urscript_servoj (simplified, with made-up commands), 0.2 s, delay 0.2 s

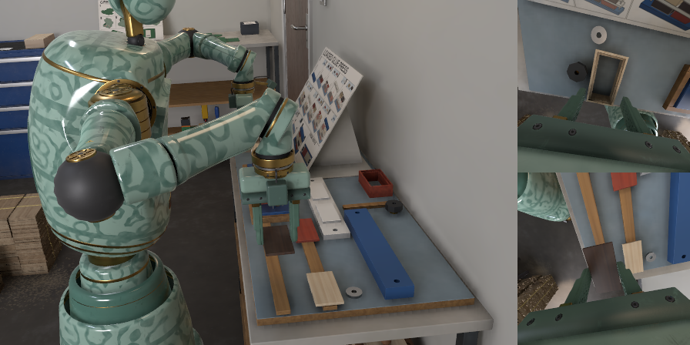R joints 105 95 -83 127 134 -118 -16, 374 -424 122, 1 0 -100, 100 -2 1, 47. L joints 113 73 -102 138 121 -104 94, 382 285 74, 0 1 -100, -6 -100 -1, 63. Torso joints 198. Base. Camera 279 -1198 572, 8 92 -39, 99 -11 -5
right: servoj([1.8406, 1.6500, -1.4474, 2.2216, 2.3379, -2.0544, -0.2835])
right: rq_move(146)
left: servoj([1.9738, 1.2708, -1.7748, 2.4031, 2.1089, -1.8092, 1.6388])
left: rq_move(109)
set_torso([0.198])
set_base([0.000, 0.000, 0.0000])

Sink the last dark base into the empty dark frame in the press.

right: servoj([1.9813, 1.4063, -1.4137, 2.3033, 2.5877, -2.2183, 0.1600])
right: rq_move(163)
left: servoj([1.9657, 1.2700, -1.7775, 2.3998, 2.0991, -1.8024, 1.6335])
set_torso([0.200])
set_base([0.000, 0.000, -0.0003])
